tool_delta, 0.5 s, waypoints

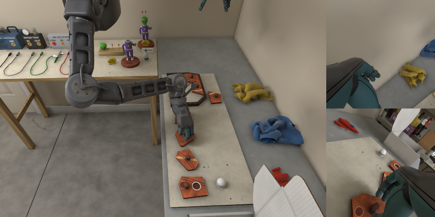R 96 709 564, 0 100 0, 29 0 -96, 32, tips 15 24 124, 24 71 125, 6 70 125, -10 40 66. L 233 350 1004, 0 100 0, -100 0 6, 96, tips 15 12 123, 21 -106 124, 4 -106 125, -13 -107 122. Base. Camera 762, 0 71 71, 100 0 0

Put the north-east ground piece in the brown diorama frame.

R499500515500500500487t500505500i500493500m500490500r500500500 L500500500 B500500500
